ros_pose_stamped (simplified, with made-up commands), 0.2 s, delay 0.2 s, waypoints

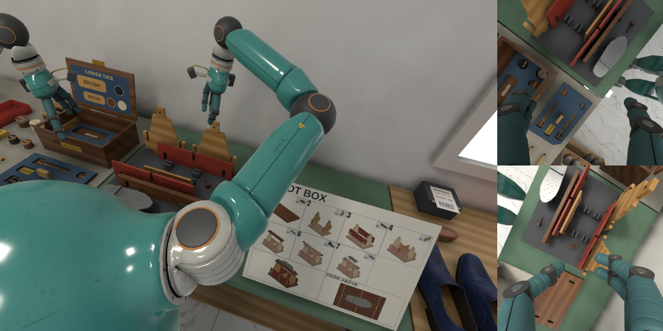R 520 -142 310, 1 19 -98, 94 33 7, 43, tips 0 -31 145, 12 29 146, -12 29 146. L 426 245 272, 4 -20 -98, -92 -39 4, 126, tips 0 75 145, 12 -74 147, -12 -74 147. Base. Camera -151 -279 711, 75 0 -66, 9 -99 11
right_pose: {position: {x: 0.5205, y: -0.1416, z: 0.3098}, orientation: {x: -0.575, y: -0.813, z: -0.080, w: 0.053}}
right_gripper: {position: 0.0432}
right_thumb: {thumb_x: 0.0000, thumb_y: -0.0313, thumb_z: 0.1450}
right_index: {index_x: 0.0115, index_y: 0.0290, index_z: 0.1461}
right_middle: {middle_x: -0.0115, middle_y: 0.0290, middle_z: 0.1461}
left_pose: {position: {x: 0.4263, y: 0.2448, z: 0.2724}, orientation: {x: 0.830, y: -0.548, z: 0.071, w: 0.071}}
left_gripper: {position: 0.1261}
left_thumb: {thumb_x: 0.0000, thumb_y: 0.0751, thumb_z: 0.1454}
left_index: {index_x: 0.0115, index_y: -0.0740, index_z: 0.1466}
left_middle: {middle_x: -0.0115, middle_y: -0.0740, middle_z: 0.1466}
base: {forward: 0.0000, left: 0.0000, turn_left: 0.000}

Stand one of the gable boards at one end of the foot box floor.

right_pose: {position: {x: 0.5615, y: -0.1429, z: 0.3043}, orientation: {x: -0.687, y: -0.717, z: -0.099, w: 0.057}}
right_gripper: {position: 0.0442}
right_thumb: {thumb_x: 0.0000, thumb_y: -0.0313, thumb_z: 0.1452}
right_index: {index_x: 0.0115, index_y: 0.0301, index_z: 0.1462}
right_middle: {middle_x: -0.0115, middle_y: 0.0301, middle_z: 0.1462}
left_pose: {position: {x: 0.4242, y: 0.2460, z: 0.2724}, orientation: {x: 0.749, y: -0.652, z: 0.088, w: 0.081}}
base: {forward: -0.0001, left: 0.0000, turn_left: 0.000}
